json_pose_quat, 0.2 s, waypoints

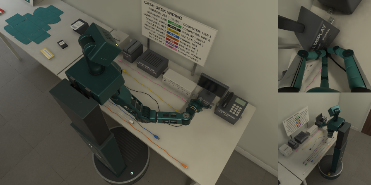R 515 -359 55, 72 2 -70, -70 1 -72, 10, tips 0 -5 145, 15 9 151, -15 9 151. Base. Camera -262 -474 1292, 41 34 -85, 62 -79 -3
{"arm": {"position": [0.515, -0.359, 0.055], "rotation": [0.283, -0.649, 0.653, -0.267], "gripper": 0.010, "thumb": [0.000, -0.005, 0.145], "index": [0.015, 0.009, 0.151], "middle": [-0.015, 0.009, 0.151]}, "base": [0.000, 0.000, 0.000]}

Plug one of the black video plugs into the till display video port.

{"arm": {"position": [0.518, -0.360, 0.055], "rotation": [0.283, -0.649, 0.653, -0.268], "gripper": 0.000, "index": [-0.002, -0.001, 0.140], "middle": [0.002, -0.002, 0.140]}}
